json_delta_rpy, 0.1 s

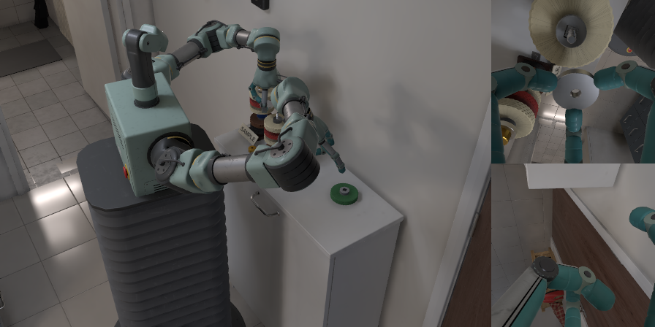R 434 -259 320, 41 -11 -91, 88 -22 42, 91, tips 0 27 98, 58 33 147, -58 33 147. L 446 164 230, 0 0 -100, -51 -86 0, 38, tips 0 30 133, 23 -12 132, -23 -12 132. Base. Camera -183 -1300 1307, 27 72 -64, 93 -37 -2

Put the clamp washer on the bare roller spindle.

{"left": {"position": {"x": 4.5, "y": -6.9, "z": 2.0}, "rotation": {"roll": -0.1, "pitch": 0.0, "yaw": 4.0}, "grip": 0.16}}
